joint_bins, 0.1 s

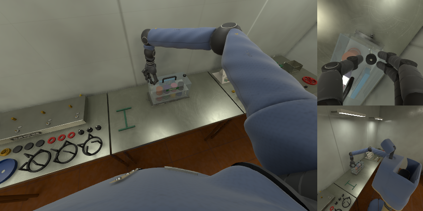R joints 88 12 -102 72 -78 2 110, 877 25 216, 0 0 -100, 77 64 0, 36, tips 0 -30 176, 15 29 178, -15 29 178. Torso joints 938. Base. Head -2 54. Camera 133 -7 893, 58 -2 -81, -4 -100 0

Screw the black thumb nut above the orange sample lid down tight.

130 128 124 129 131 131 90 61 128 128 128 128 128 128 128 128 128 128 128 128 128 128 128
